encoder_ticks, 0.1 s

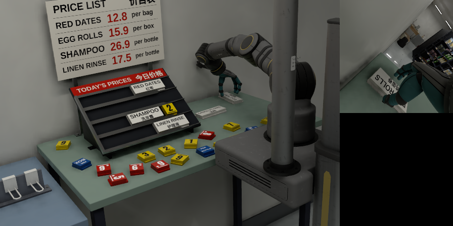R joints 26 76 42 40 99 -83 -74, 607 -226 30, 0 -3 -100, -13 -99 3, 53, tips 13 7 104, 18 72 106, 3 72 105. Torso joints 512. Base. Camera -725 858 574, 81 -48 -34, -53 -85 -7
2344,2909,2528,2499,3173,1108,1205,53,13,7,104,18,72,106,3,72,105,512,0,0,2048

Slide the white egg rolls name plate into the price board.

2346,2921,2524,2504,3169,1119,1216,43,13,13,104,18,68,105,3,67,105,512,0,0,2048
